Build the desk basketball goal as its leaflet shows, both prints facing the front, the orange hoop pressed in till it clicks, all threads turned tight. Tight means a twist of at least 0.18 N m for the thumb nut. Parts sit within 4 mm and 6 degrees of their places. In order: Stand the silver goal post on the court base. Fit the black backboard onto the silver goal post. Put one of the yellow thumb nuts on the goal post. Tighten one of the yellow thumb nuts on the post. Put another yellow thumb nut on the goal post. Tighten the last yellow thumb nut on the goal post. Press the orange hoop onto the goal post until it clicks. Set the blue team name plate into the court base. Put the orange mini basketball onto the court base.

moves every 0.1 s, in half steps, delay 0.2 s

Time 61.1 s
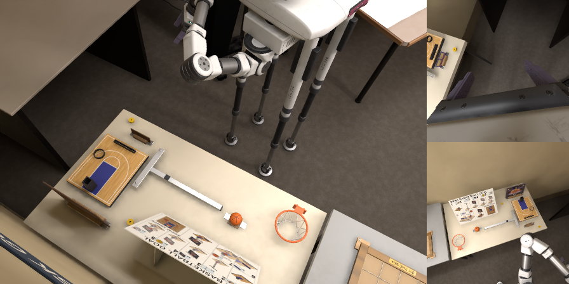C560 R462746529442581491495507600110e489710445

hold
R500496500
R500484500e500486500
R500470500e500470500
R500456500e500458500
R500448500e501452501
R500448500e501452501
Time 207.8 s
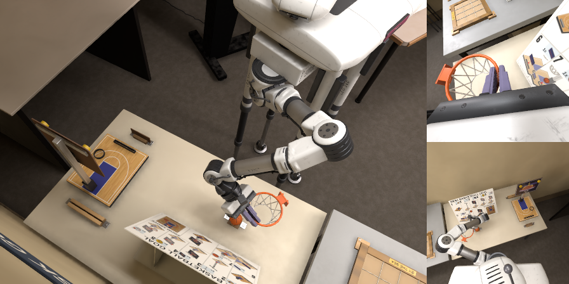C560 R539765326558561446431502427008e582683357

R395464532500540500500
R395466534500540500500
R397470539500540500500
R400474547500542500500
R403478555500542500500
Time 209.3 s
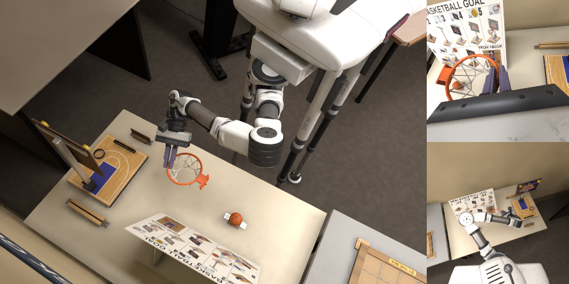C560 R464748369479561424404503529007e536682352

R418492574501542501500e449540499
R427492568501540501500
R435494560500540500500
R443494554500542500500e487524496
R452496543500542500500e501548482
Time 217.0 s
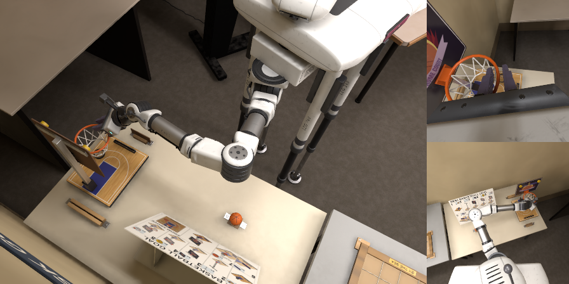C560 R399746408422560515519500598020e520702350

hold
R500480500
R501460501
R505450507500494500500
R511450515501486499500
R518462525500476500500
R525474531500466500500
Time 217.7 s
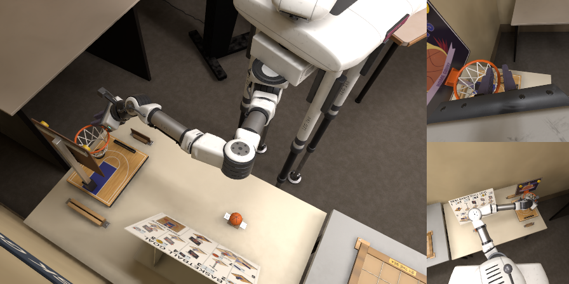C560 R399738409421560513516500599020e521698351

R531480537500460500500
R533484538499460501500e453492525
R533506541499460501500e440506527
R535532545500460500516
R539558549500460500500
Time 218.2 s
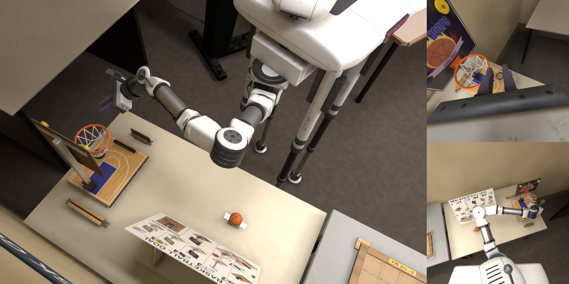C560 R407732418421560488485500599020e514692356

R542576552499460501540
R543586553499460501540
R543590553500460500540
R546590550499462499540e411530589
R547592546499462499540e422504597
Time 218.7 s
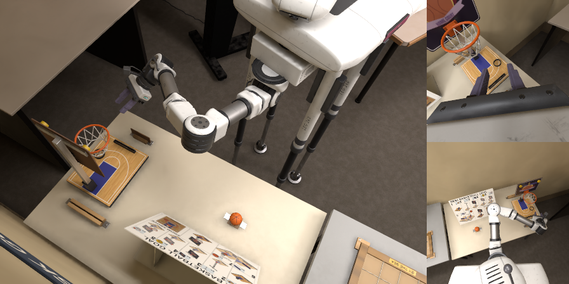C560 R417749431429559461451500587047e493695369

R550592543499462501540e430492609
R551590539499462501534e438496612
R548584533500464500500e449514600
R542574531501468499500e461522581
R534558525501476499500e472522566
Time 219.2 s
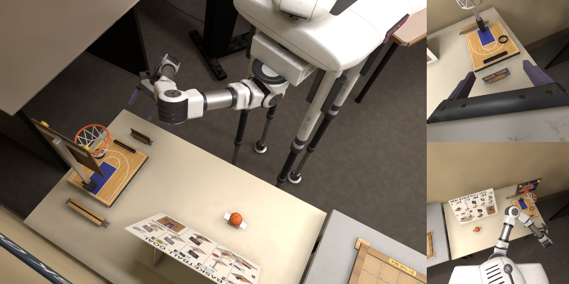C560 R430773442446557439425500566110e472698395

R525540517499484499500e482520540
R513522509500492500500e491514522
R506512503501496499500
hold
hold
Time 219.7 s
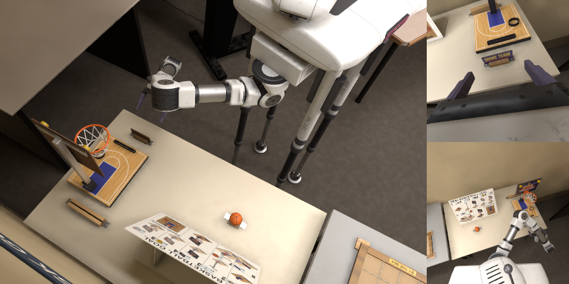C560 R436784446456557431415500553110e466703410

hold
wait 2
R494508489
R485518475499498501500
R476530459
R471536449500498500500
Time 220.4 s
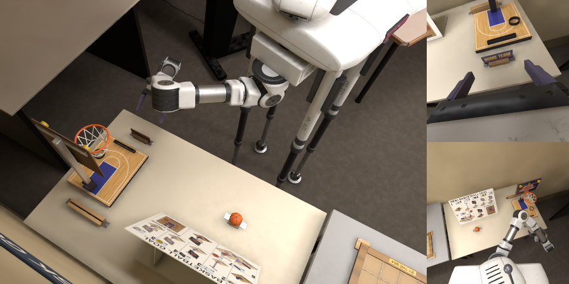C560 R436786445457558431415500553110e466703409

R472536450500498500500
R474532457
R479528467
R482524470
R485520472
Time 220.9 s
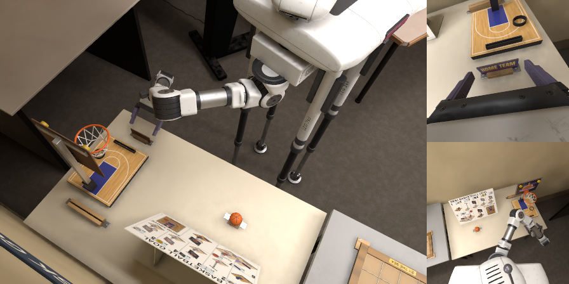C560 R429794433458557429414500551110e467707403

R488516478500498500500
R492510488
hold
hold
R500500500500502500460
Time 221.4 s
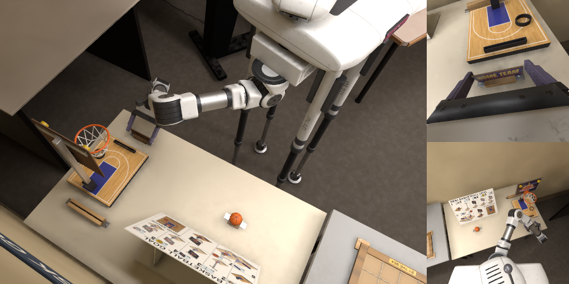C560 R425798428459557429414500550110e468709400

R500500500500500500460
R500500500500500500460
hold
R500500500500500500490
R500500500500500500490
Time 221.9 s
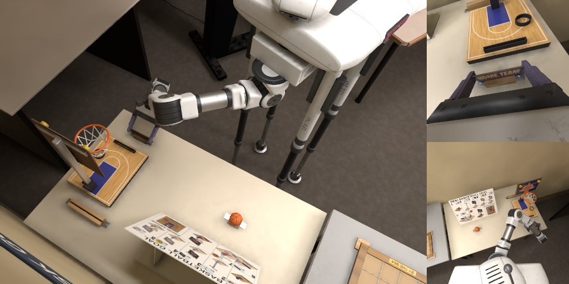C560 R425798428459557429414500551099e468709400

R500500500500500500490
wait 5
R500482500
R499462499
R494440497
R487428491
R469430469497498503500e521444484
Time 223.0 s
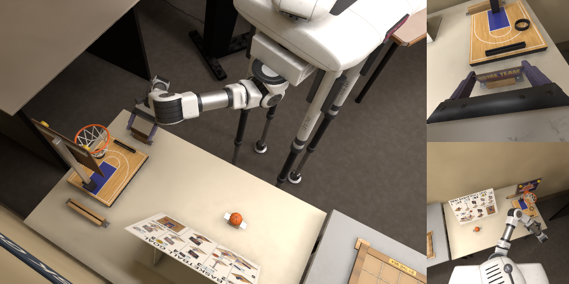C560 R425793428458557429414500551099e468707400

R454444447494498503500
R446480443
R450514454497498503500
R460528469
R471524481499500501500
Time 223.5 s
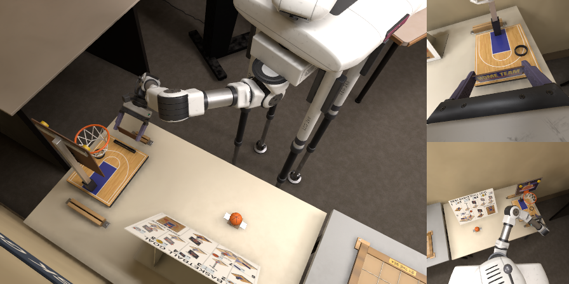C560 R415781417459555427413500550099e473696395

R484512491
R493504496
hold
R500502500
hold
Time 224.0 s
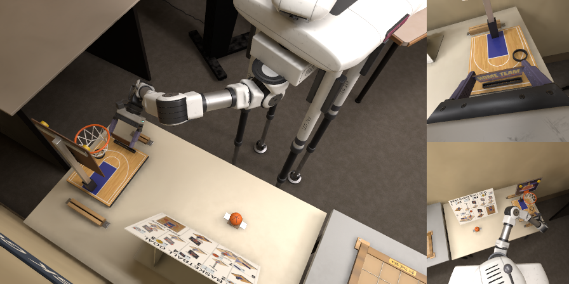C560 R410785414458554427413500549099e472700395

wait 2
R501502501
R501506501501502499500
R500510500
R501512499503500497500
R501512499503500497500
R500512500
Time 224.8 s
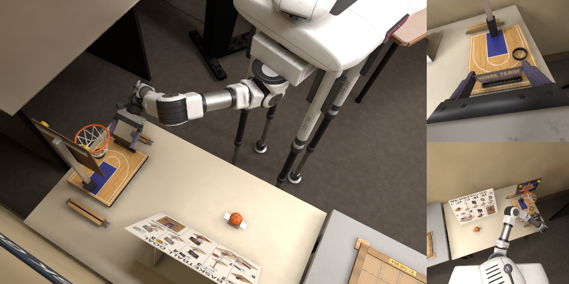C560 R410787414458554427413500550099e472701394

R500512500503502500500
R500510500
R500510500501500499500
R500512500
R500512500
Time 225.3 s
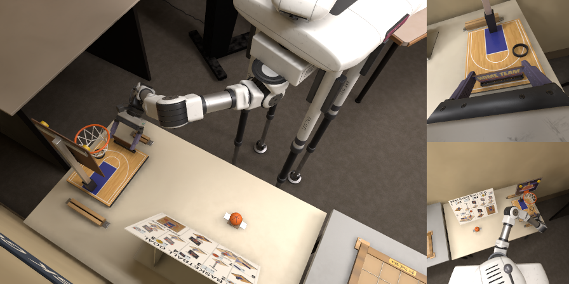C560 R410790414458557429414500551099e472702393

R500510500
R500510500
R500512500
R500512500
R500510500
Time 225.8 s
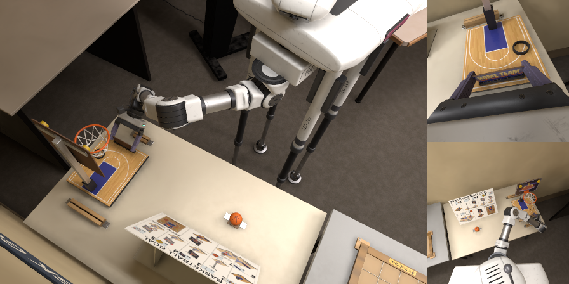C560 R410793414459557429414501550099e471704394

R500510500
R500512500
R500510500
hold
hold
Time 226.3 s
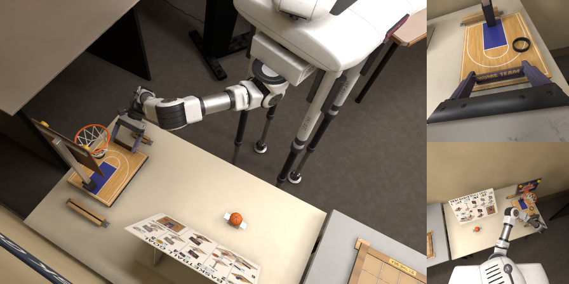C560 R410795414459557429414500550099e471706394

R501510499
hold
hold
R500502500500500500500
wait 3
R500500500500500500500
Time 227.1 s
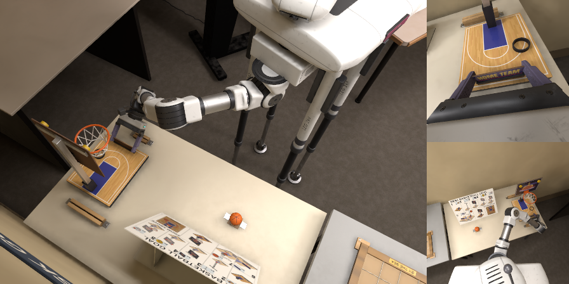C560 R410795414458556428414500550099e471707395

hold
hold
hold
R500500500500500500511
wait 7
R506496511501500499500
R515490522504500498500
